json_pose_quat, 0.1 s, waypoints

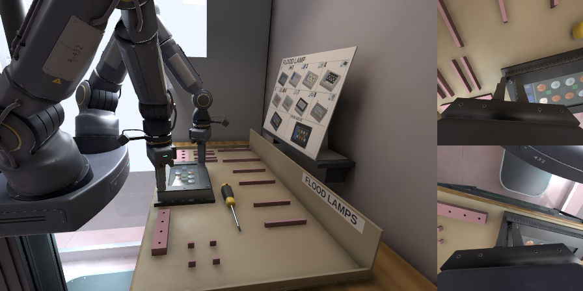R 300 -89 66, 0 0 -100, -34 94 0, 8. L 433 115 65, 0 0 -100, -35 -94 0, 18. Base. Camera 369 -672 365, 15 94 -30, 99 -15 2
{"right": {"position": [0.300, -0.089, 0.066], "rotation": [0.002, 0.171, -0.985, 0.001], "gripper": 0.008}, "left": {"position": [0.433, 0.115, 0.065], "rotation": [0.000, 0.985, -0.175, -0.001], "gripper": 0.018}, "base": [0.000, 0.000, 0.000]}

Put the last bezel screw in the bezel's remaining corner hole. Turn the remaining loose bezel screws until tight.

{"right": {"position": [0.299, -0.088, 0.067], "rotation": [0.002, 0.164, -0.986, 0.001], "gripper": 0.000}, "left": {"rotation": [0.001, 0.983, -0.185, -0.001], "gripper": 0.000}}
